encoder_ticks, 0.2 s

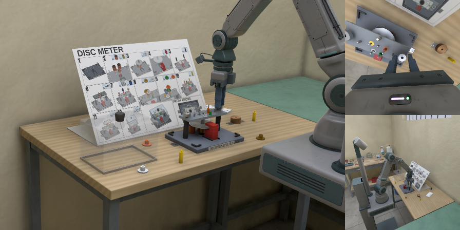R joints -24 24 -16 118 10 39 -27, 488 80 117, 0 0 -100, 47 -88 0, 30. Torso joints 556. Base. Camera -737 1322 631, 73 -61 -31, -63 -78 5
1777,2325,1869,3387,2164,2494,1743,30,556,0,0,2048

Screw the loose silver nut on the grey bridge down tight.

1827,2320,1929,3387,2125,2490,1466,30,556,0,0,2048
